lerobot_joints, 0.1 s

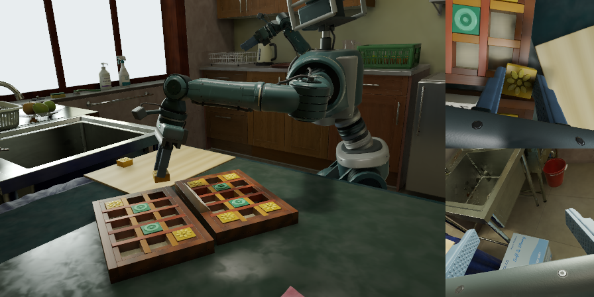R joints 90 83 -36 128 -91 83 43, 401 -317 351, 84 16 -51, 12 -99 -11, 110. L joints 68 94 -62 92 -98 81 34, 397 606 87, 25 18 -95, 58 -81 0, 36. Torso joints 246. Base. Camera -9 1340 391, 30 -91 -30, -95 -30 -4
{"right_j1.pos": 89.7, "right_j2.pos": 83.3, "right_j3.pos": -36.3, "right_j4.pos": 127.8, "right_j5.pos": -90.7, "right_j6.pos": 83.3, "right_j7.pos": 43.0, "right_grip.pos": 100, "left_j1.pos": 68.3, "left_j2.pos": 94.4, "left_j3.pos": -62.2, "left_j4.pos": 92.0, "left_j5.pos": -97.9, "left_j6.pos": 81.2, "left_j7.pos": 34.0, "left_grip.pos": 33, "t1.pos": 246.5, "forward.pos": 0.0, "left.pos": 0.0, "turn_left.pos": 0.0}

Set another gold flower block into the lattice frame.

{"right_j1.pos": 89.7, "right_j2.pos": 83.3, "right_j3.pos": -36.3, "right_j4.pos": 127.8, "right_j5.pos": -90.7, "right_j6.pos": 83.3, "right_j7.pos": 43.0, "right_grip.pos": 100, "left_j1.pos": 67.0, "left_j2.pos": 94.1, "left_j3.pos": -62.6, "left_j4.pos": 86.9, "left_j5.pos": -99.1, "left_j6.pos": 79.7, "left_j7.pos": 35.0, "left_grip.pos": 24, "t1.pos": 246.5, "forward.pos": -0.1, "left.pos": -0.1, "turn_left.pos": 0.0}
